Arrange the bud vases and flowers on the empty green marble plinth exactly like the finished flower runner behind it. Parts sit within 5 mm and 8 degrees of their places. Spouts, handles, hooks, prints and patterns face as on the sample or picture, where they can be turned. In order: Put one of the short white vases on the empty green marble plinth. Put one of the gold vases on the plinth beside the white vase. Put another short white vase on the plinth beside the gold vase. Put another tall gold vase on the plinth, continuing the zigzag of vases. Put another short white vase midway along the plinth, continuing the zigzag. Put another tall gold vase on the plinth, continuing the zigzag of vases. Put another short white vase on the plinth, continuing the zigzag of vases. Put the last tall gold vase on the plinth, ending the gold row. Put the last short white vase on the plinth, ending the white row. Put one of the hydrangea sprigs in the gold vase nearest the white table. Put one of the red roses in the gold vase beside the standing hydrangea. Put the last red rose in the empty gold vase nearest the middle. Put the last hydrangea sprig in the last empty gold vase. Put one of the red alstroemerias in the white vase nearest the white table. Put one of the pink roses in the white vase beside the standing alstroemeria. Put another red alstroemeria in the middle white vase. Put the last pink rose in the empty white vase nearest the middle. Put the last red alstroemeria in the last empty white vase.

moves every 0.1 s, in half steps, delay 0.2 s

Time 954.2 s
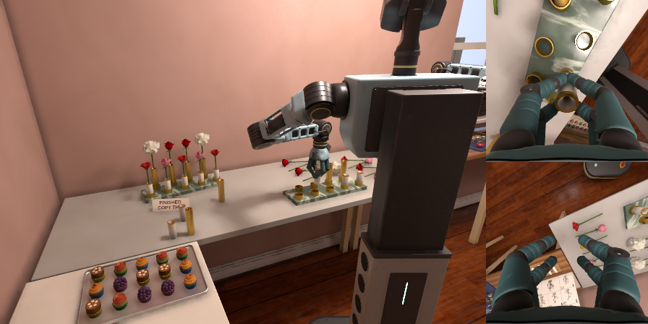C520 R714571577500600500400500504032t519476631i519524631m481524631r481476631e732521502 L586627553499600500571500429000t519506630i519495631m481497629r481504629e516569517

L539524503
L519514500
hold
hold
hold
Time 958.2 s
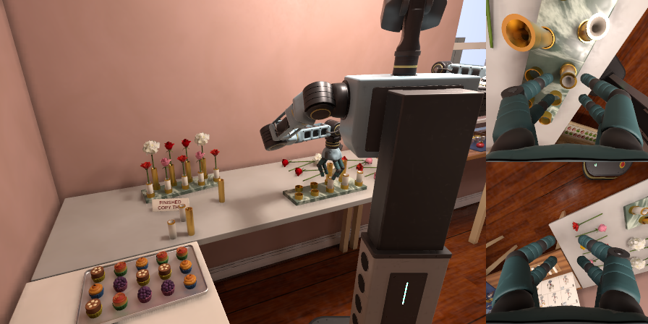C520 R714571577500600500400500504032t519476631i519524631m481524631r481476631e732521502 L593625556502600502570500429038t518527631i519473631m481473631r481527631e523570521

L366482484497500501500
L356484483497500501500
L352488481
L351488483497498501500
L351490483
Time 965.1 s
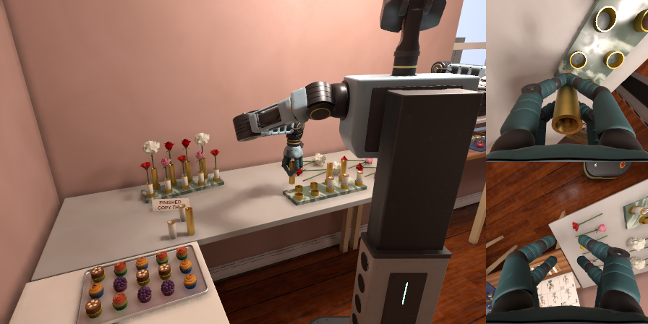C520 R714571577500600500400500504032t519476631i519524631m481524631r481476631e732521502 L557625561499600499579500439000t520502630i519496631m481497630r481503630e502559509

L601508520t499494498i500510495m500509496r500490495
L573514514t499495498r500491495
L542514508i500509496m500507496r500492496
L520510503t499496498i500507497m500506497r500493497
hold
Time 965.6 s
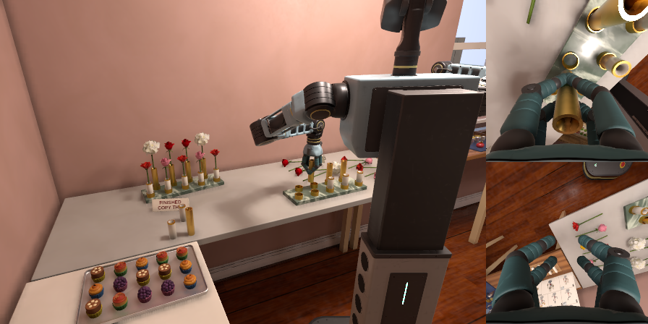C520 R714571577500600500400500504032t519476631i519524631m481524631r481476631e732521502 L576626566499600499579500439000t520502630i519496631m481497630r481503630e516566519

L501502498501500498500
hold
L499498497
hold
hold
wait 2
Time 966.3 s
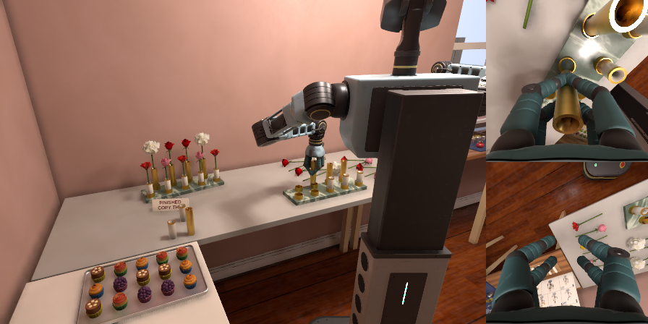C520 R714571577500600500400500504032t519476631i519524631m481524631r481476631e732521502 L577627566500600500579500439000t520502630i519496631m481497630r481503631e517566520

L496498499
hold
hold
L497500497
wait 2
L506500506
L512502515
L515506518
L512510515
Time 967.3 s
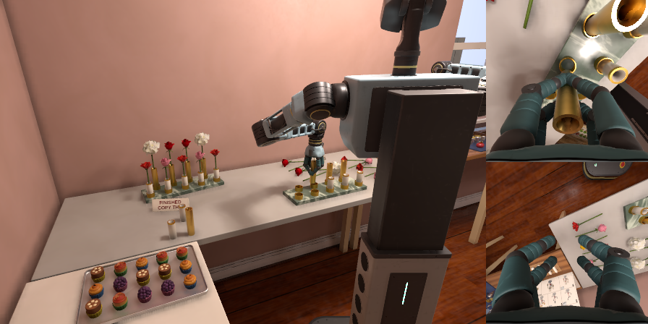C520 R714571577500600500400500504032t519476631i519524631m481524631r481476631e732521502 L578628567500600499579500439000t520502630i519496631m481497630r481503631e517566520

L508516509
L503522503
L498528499
L499530497
L499528497
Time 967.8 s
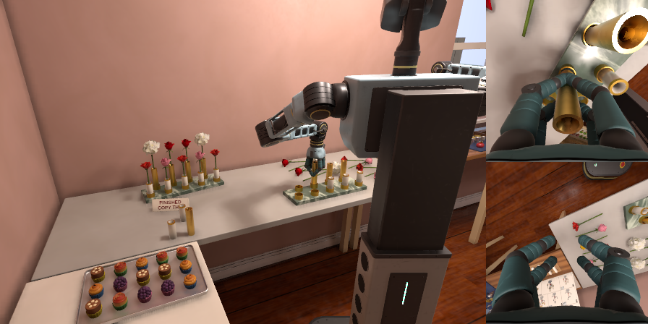C520 R714571577500600500400500504032t519476631i519524631m481524631r481476631e732521502 L580631569500600499580500439000t520502630i519496631m481497630r481503631e520568521

L499522497
hold
hold
hold
Lt499497498
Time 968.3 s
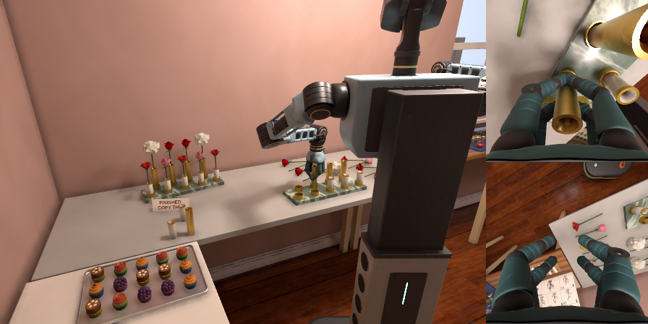C520 R714571577500600500400500504032t519476631i519524631m481524631r481476631e732521502 L580635569500600500579500439000t520502630i519496631m481497630r481503631e521569521

L499498497t499503500i500501498m500499499r500500498
Lt499514501i500489500m500488501r500512500
L499492497t499516501i500480501m500480501r500520501
L499476497t499520501i500479501m500479501r500521501
L499456497t500513500i500484500m500484500
L498430499t500507500i500493500m500493500r500506500
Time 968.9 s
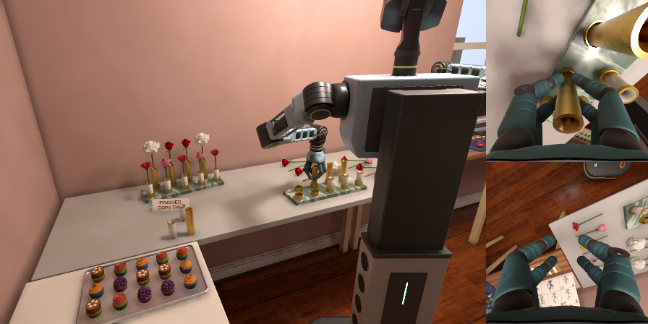C520 R714571577500600500400500504032t519476631i519524631m481524631r481476631e732521502 L580634569500600500580500439021t519518631i519481631m481481631r481519631e521568521

L496410499t500501500i500499500m500499500
L492408497m500501500
L486422493500498500500
L464444488500496500500
L438466479499492502500
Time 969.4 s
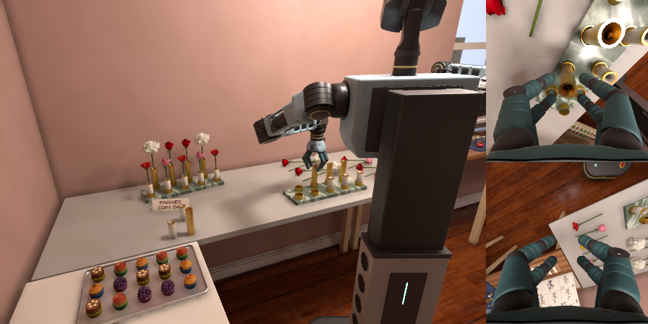C520 R714571577500600500400500504032t519476631i519524631m481524631r481476631e732521502 L579619569500600500580500439033t519524631i519475631m481475631r481525631e518563522

L407482468497486501500
L385492461497482501500
L369498455497480501500
L364500454499480502500
L362504451499480504500
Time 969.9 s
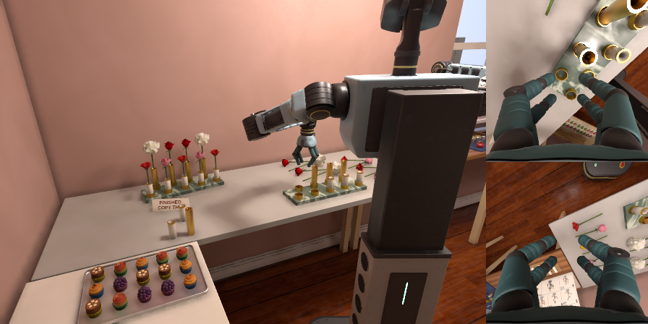C520 R714571577500600500400500504032t519476631i519524631m481524631r481476631e732521502 L562614563500600500585500447032t519524631i519475631m481475631r481525631e504558513

L363504449499478504500
L365506450499478504500
L365506450499476502500
L366506448499478502500
L364506447499476502500
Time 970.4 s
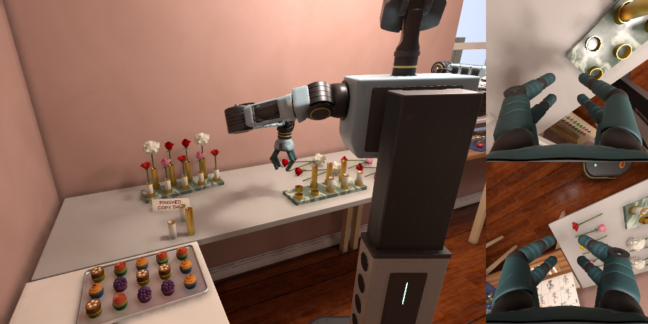C520 R714571577500600500400500504032t519476631i519524631m481524631r481476631e732521502 L535616554498600499592501460032t519524631i519475631m481475631r481525631e490545494

L364506447499476502500
L364508445499476502500
L364508445500476500500
L367508444500476500500
L365508443502476501500
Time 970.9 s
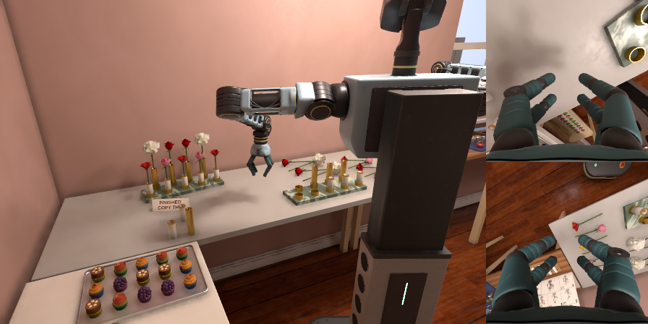C520 R714570577500600500400500504032t519476631i519524631m481524631r481476631e732521503 L508617543498600499597501476032t519524631i519475631m481475631r481525631e485528480

L366508442501476503500
L366508442501474503500
L368508440502474501500
L368510440500474500500
L369512438500474500500
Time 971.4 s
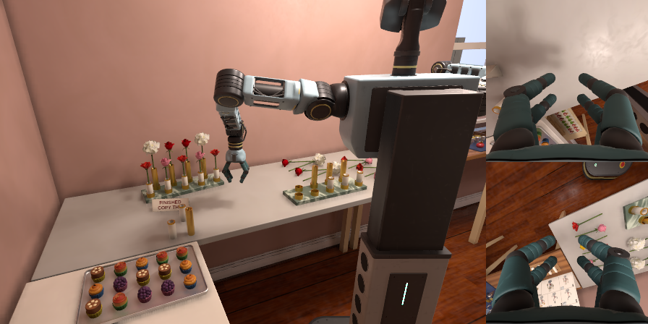C520 R714570577500600500400500504032t519476631i519524631m481524631r481476631e732521503 L481619532499600499600501493032t519524631i519475631m481475631r481525631e486517472

L369512438500474500500
L369514438502474501500
L369516438501474503500
L371518439501474503500
L376520441501476503500
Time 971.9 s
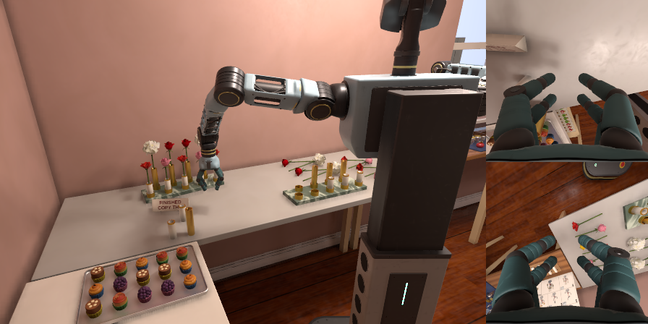C520 R714570577500600500400500504032t519476631i519524631m481524631r481476631e732521503 L455622520500600499599500511032t519524631i519475631m481475631r481525631e486518471

L386524444502478501500
L410530454
L435530467
L462524481499496502500
L482514490
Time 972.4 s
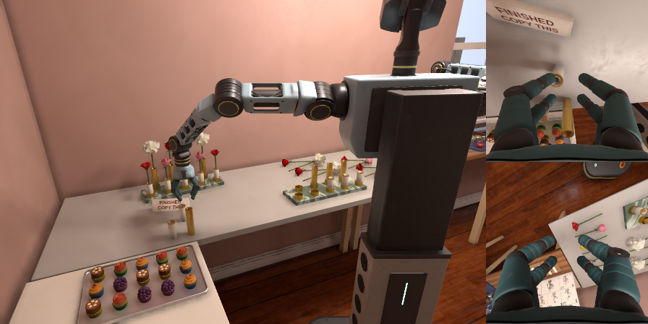C520 R714570577500600500400500504032t519476631i519524631m481524631r481476631e732521503 L433628510500600500597499524032t519524631i519475631m481475631r481525631e485528476

L494506494
hold
hold
hold
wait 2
L503498499
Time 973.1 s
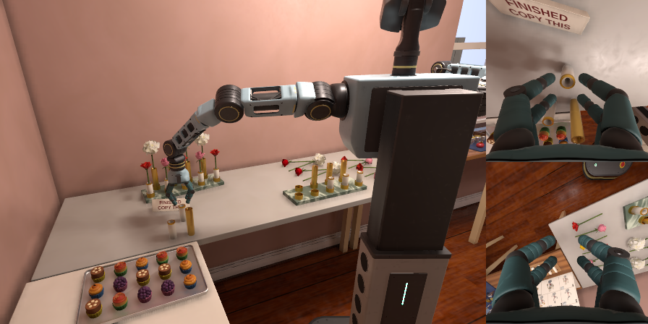C520 R714570577500600500400500504032t519476631i519524631m481524631r481476631e732521503 L431630509500600500597500525032t519524631i519475631m481475631r481525631e485531478

L504498499
hold
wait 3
L503510497t500495500i500505500m500505500r500494500
L503522497
L503536497t500495500i500505500r500494500
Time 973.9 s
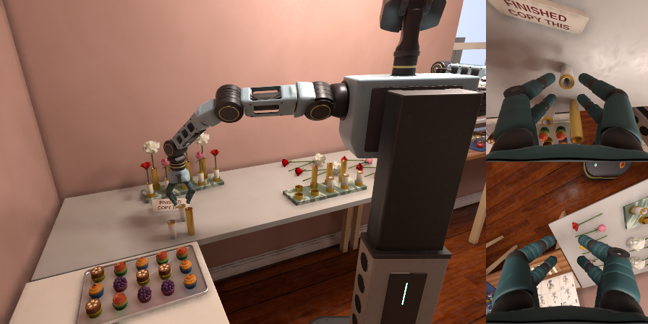C520 R714570577500600500400500504032t519476631i519524631m481524631r481476631e732521503 L431630510500600500597500525032t519524631i519475631m481475631r481525631e485531478

L501546496t500495500i500505500m500505500r500494500
L501552498t500495500i500505500m500505500r500494500
L501554498t500495500i500505500r500494500
L501544498t500495500i500505500m500505500r500494500
L501532498t500495500i500505500m500505500r500494500
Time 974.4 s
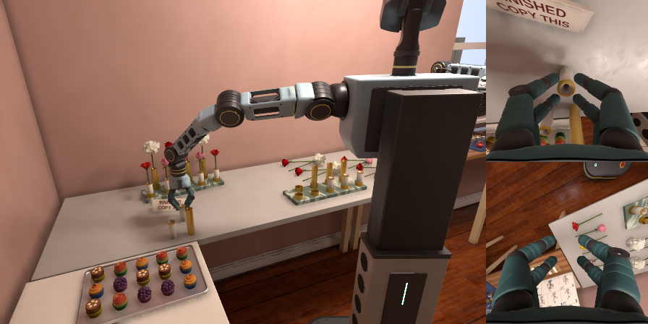C520 R714570577500600500400500504032t519476631i519524631m481524631r481476631e732521503 L431639509500600500597500525015t519515631i519484631m481483631r481515631e486538482

L501518496t500495500i500505500m500505500r500494500
Lt500495500i500505500m500505500r500494500
Lt500495500i500505500m500505500r500494500
L503496499t500500499i500506500m500500501
L503478499t500501500i500506500m500499500
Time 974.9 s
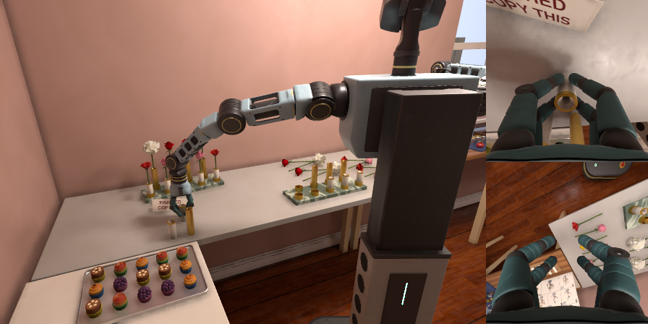C520 R714570577500600500400500504032t519476631i519524631m481524631r481476631e732521503 L431643509500600500597500525003t519509631i519489631m481489631r481508632e487542483

L504456501t500496498i500506497m500505498r500494497
L515438505t500491497i500509495m500511495r500490494
L534434512t500489496i500512493m500515494r500486493
L566442524r500487493
L593456536501500498500e500434458
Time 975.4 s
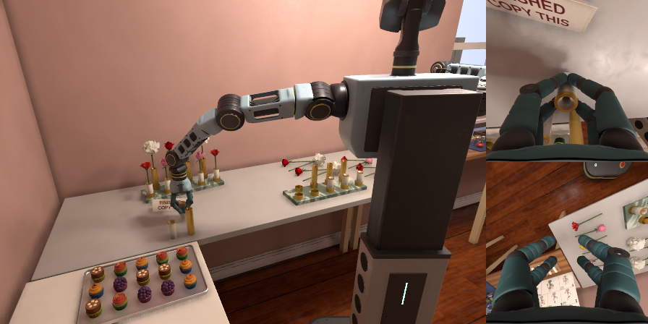C520 R713570577500600500400500504032t519476631i519524631m481524631r481476631e732521503 L432637510500600500597501525000t519506630i519493631m481491630r481504631e485533479

L619470547e502446463
L635482550i500510495
L641492550
L646498548
L647500546
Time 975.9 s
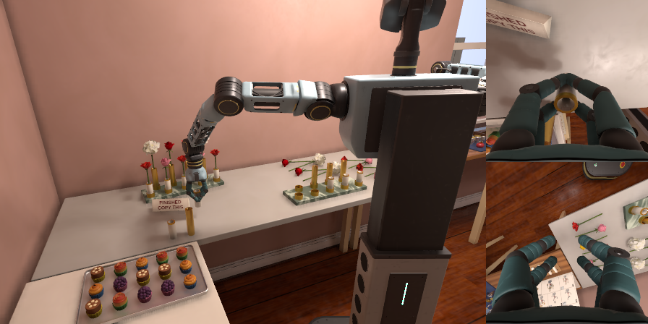C520 R714570577500600500400500504032t519476631i519524631m481524631r481476631e732521503 L452630518500600500597501525000t519502629i519495630m481495630r481502630e486522472

L648500544501498498500
L648500542
L649500540
L650498538
L649496534
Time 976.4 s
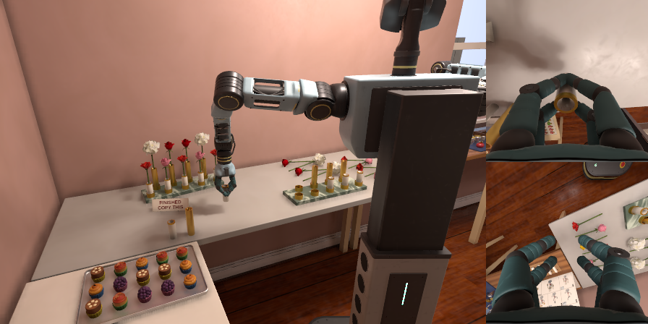C520 R714570577500600500400500504032t519476631i519524631m481524631r481476631e732521503 L484631528500600500597500526000t519502629i519495630m481495630r481502630e486521474

L649494534
L648492531503498499500
L648490529
L649490528
L650488526500498500500
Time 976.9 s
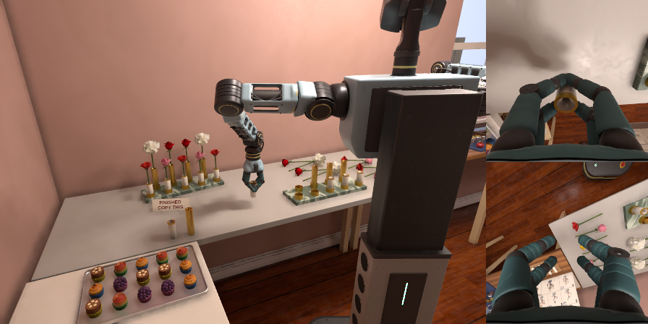C520 R714570577500600500400500504032t519476631i519524631m481524631r481476631e732521503 L511630534500600500597500526000t519502629i519495630m481495630r481502630e485529480

L650488526
L650488524e532594574
L650490524501498498500e542592580
L649490521
L649492521
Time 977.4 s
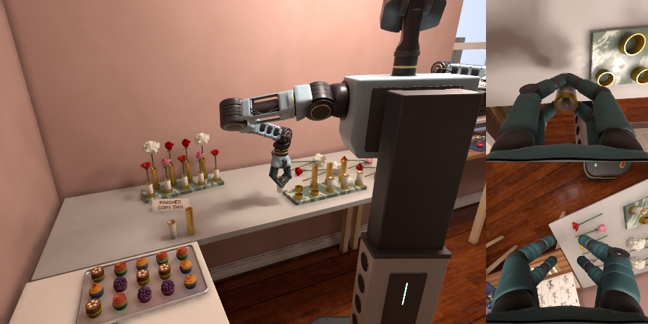C520 R714571577500600500400500504032t519476631i519524631m481524631r481476631e732521503 L541628540500600500596501527000t519502629i519495630m481495630r481502630e490547493

L643498519
L636504517
L610512512
L580516508
L546516503
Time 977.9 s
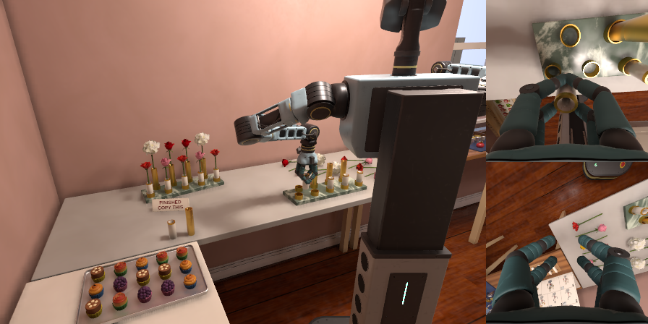C520 R714571577500600500400500504032t519476631i519524631m481524631r481476631e732521502 L569628544500600500596500528000t519502629i519495630m481495630r481502630e504564508

L523510501
hold
hold
hold
hold
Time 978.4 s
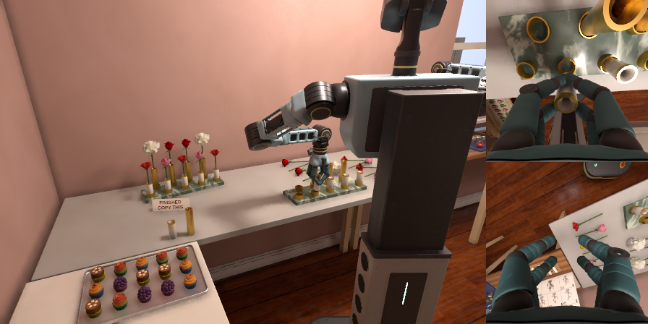C520 R714571577500600500400500504032t519476631i519524631m481524631r481476631e732521502 L577630546500600500596500528000t519502629i519495630m481495630r481502630e509567511

hold
hold
L497500497
L495500496
hold
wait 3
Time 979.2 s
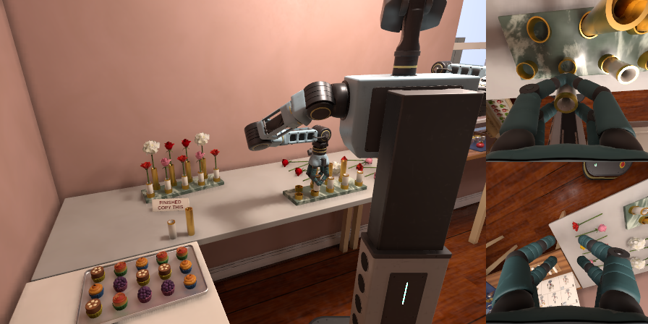C520 R714571577500600500400500504032t519476631i519524631m481524631r481476631e732521502 L577631545500600500596500528000t519502629i519495630m481495630r481502630e509567511

L497500509499500502500
L495502520501500504500
L494506523
L495510520
L496518511
L497524503
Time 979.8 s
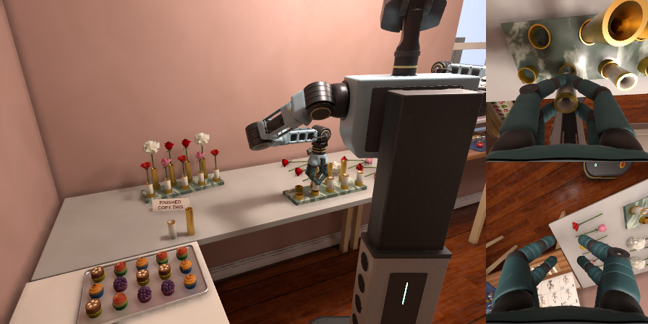C520 R714571577500600500400500504032t519476631i519524631m481524631r481476631e732521502 L576631549498600500596502528000t519502629i519495630m481495630r481502630e510567512

L498530499
L499532497
L498528499
L498520499
L499512497
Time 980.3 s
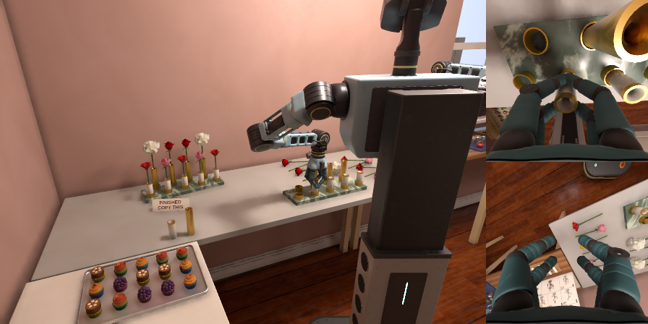C520 R714571577500600500400500504032t519476631i519524631m481524631r481476631e732521502 L576637549498600500596502528000t519502629i519495630m481495630r481502630e511569512

hold
hold
hold
L499498497t499498498i500507496m500506496r500493496
Lt499508501i500496500m500495500r500505500
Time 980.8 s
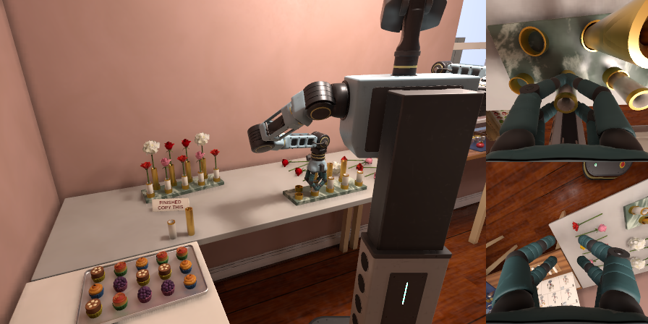C520 R714571577500600500400500504032t519476631i519524631m481524631r481476631e732521502 L576639549498600500596502528000t519502629i519495630m481495630r481502630e512569512

L498496499t499516501i500483501m500483501r500520501
L498490499t499519502i500478502m500479502r500524502
L499474497t500521501i500478501m500479502r500524501
L499458497t500512500i500488500m500489500r500513500
L499438497t500505500i500496500m500496500r500504500
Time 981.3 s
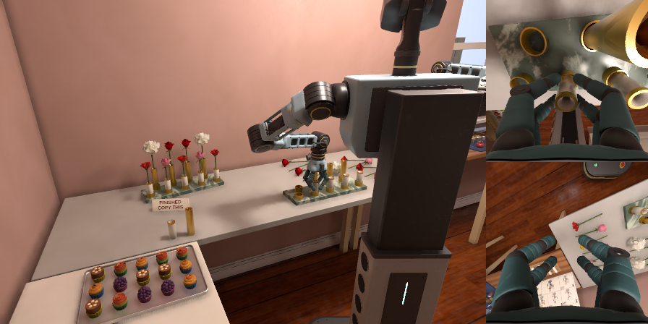C520 R714571577500600500400500504032t519476631i519524631m481524631r481476631e732521502 L576637549498600500596502528029t518522631i519477631m481477631r481523631e511569512

L494428498
L475438494499498502500m500501500r500499500
L451456488498494499500t500499500
L418474480496490499500
L391486471496486499500
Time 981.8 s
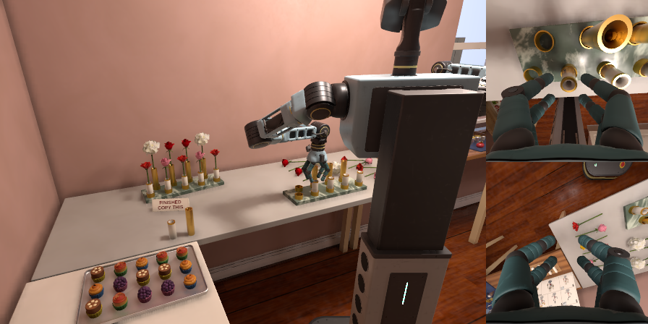C520 R714571577500600500400500504032t519476631i519524631m481524631r481476631e732521502 L572625548498600500596502529037t518527631i519473631m481473631r481527631e507564512

L371494464496482499500
L362498457496480499500
L359498454496478501500
L360496452496476501500
L361496450497476501500
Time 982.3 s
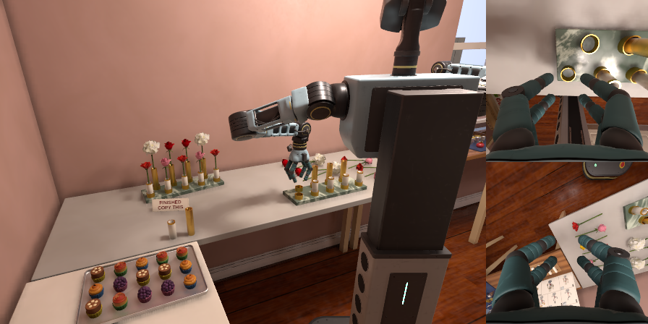C520 R714570577500600500400500504032t519476631i519524631m481524631r481476631e732521502 L549624542500600498592501540037t518527631i519473631m481473631r481527631e492550496

L362496447497474501500
L363494443497474501500
L364492441497472501500
L365490437499470502500
L366488435499470502500e509408436
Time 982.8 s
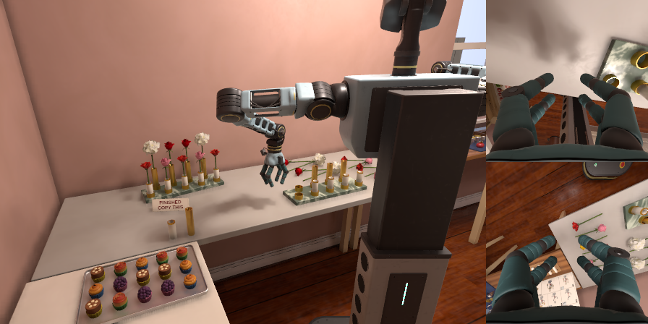C520 R714570577500600500400500504032t519476631i519524631m481524631r481476631e732521503 L519623530500600496582502557037t518527631i519473631m481473631r481527631e485528480

L369488432499468502500
L371486431500468500500
L371486426501466503500
L371484424501464503500
L372484423501464503500
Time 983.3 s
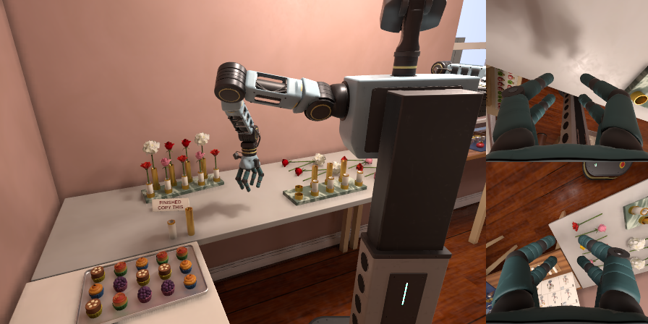C520 R714570577500600500400500504032t519476631i519524631m481524631r481476631e732521503 L496621519501600496569502572037t518527631i519473631m481473631r481527631e488511468

L375484421501462503500
L375484419503462503500e514482458
L376484418503460503500e511492461
L379486416503460503500e507504460
L379488414503460503500
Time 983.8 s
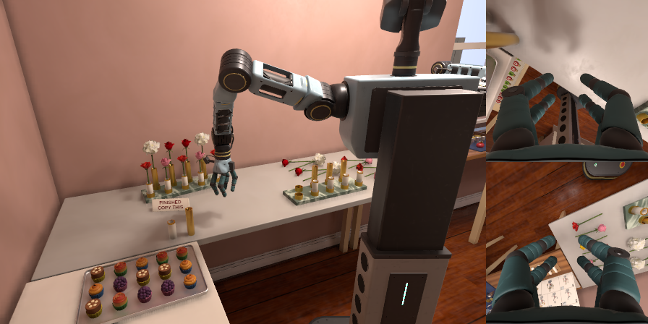C520 R714570577500600500400500504032t519476631i519524631m481524631r481476631e732521503 L471619503501600498548502588037t518527631i519473631m481473631r481527631e492505460

L384492418504470501500
L391498423504480501500
L414506437501490503500
L438514452
L464514471
